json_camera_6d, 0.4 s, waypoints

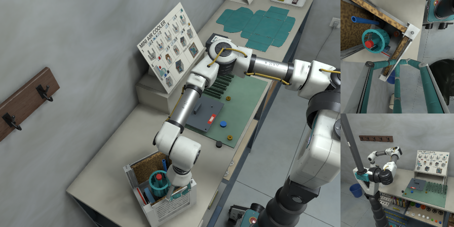R 8 309 1044, -14 67 73, 48 69 -54, 3, tips 0 -8 200, 6 4 199, -7 4 200. Base. Camera 1217, -7 -63 -78
{"arm": {"position": [0.008, 0.309, 1.044], "rotation": [0.869, -0.274, 0.411, 0.476, 0.691, -0.544], "gripper": 0.003, "thumb": [0.000, -0.008, 0.200], "index": [0.006, 0.004, 0.199], "middle": [-0.007, 0.004, 0.200]}, "base": [0.000, 0.000, 0.000]}

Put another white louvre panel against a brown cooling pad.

{"arm": {"position": [0.009, 0.311, 1.047], "rotation": [0.870, -0.278, 0.408, 0.476, 0.693, -0.541], "gripper": 0.000, "thumb": [0.000, -0.004, 0.199], "index": [0.007, 0.004, 0.199], "middle": [-0.008, 0.004, 0.200]}, "base": [0.000, 0.000, 0.000]}
